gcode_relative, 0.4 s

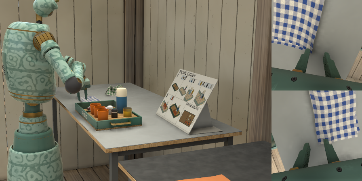R 302 -115 50, 15 21 -97, 99 -1 16, 34. L 299 137 50, 15 -7 -99, -99 -2 -15, 34. Base. Camera -256 -2447 556, 36 91 -19, 93 -37 0

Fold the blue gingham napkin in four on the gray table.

T1 G91 G1 X1.0 Y0.1 Z35.8 A0.1 B7.0 C1.4 S36.2
T2 G91 G1 X2.1 Y0.0 Z35.8 A-0.3 B6.9 C-0.7 S35.7
